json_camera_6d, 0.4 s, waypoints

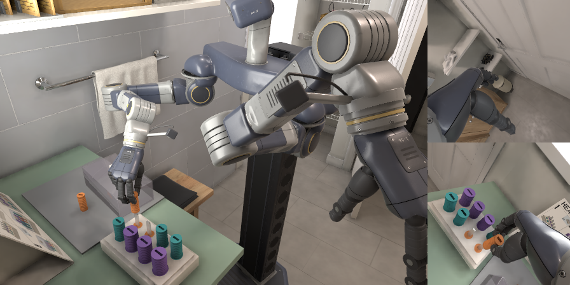R -223 149 854, -3 87 50, -27 47 -84, 16, tips 15 31 124, 24 62 125, 6 62 125, -10 43 56, -22 42 51. L 186 121 355, -2 86 52, -43 -48 77, 96, tips 15 12 123, 21 -106 124, 4 -106 125, -13 -107 122, -28 -104 102. Base. Camera 736, 3 -86 -51
{"right": {"position": [-0.223, 0.149, 0.854], "rotation": [0.963, 0.158, -0.217, -0.267, 0.474, -0.839], "gripper": 0.016, "thumb": [0.015, 0.031, 0.124], "index": [0.024, 0.062, 0.125], "middle": [0.006, 0.062, 0.125], "ring": [-0.010, 0.043, 0.056], "little": [-0.022, 0.042, 0.051]}, "left": {"position": [0.186, 0.121, 0.355], "rotation": [-0.904, 0.205, -0.374, -0.426, -0.476, 0.769], "gripper": 0.096, "thumb": [0.015, 0.012, 0.123], "index": [0.021, -0.106, 0.124], "middle": [0.004, -0.106, 0.125], "ring": [-0.013, -0.107, 0.122], "little": [-0.028, -0.104, 0.102]}, "base": [0.000, 0.000, 0.000]}

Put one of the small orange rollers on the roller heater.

{"right": {"position": [-0.222, 0.156, 0.858], "rotation": [0.963, 0.161, -0.218, -0.269, 0.474, -0.839], "gripper": 0.001, "thumb": [0.017, 0.049, 0.119], "index": [0.022, 0.052, 0.122], "middle": [0.006, 0.056, 0.122], "ring": [-0.011, 0.043, 0.055], "little": [-0.022, 0.041, 0.051]}, "left": {"position": [0.187, 0.121, 0.355], "rotation": [-0.904, 0.205, -0.374, -0.426, -0.475, 0.770], "gripper": 0.096, "thumb": [0.015, 0.012, 0.123], "index": [0.021, -0.106, 0.124], "middle": [0.004, -0.106, 0.125], "ring": [-0.013, -0.107, 0.122], "little": [-0.028, -0.104, 0.102]}, "base": [0.000, 0.000, 0.000]}
